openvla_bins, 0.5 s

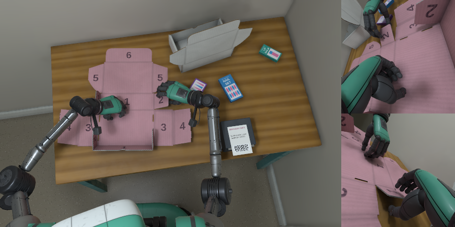R -21 -63 1371, -42 11 90, -81 -50 -32, 44, tips 15 17 125, 21 77 125, 4 77 126, -12 77 122, -28 79 109. L -227 11 1358, -5 34 94, -90 39 -19, 24, tips 15 -28 124, 21 -66 125, 4 -67 125, -12 -66 122, -28 -69 109. Base. Camera 2111, 0 -31 -95

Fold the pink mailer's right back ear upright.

93 117 98 127 130 127 119 128 128 128 128 128 128 128 128 128 128 128 128 128 128 128 128 128 129 128 128 128 93 128 128 128 128 128 128 128 128 128 128 128 128 128 128 128 128 128 128
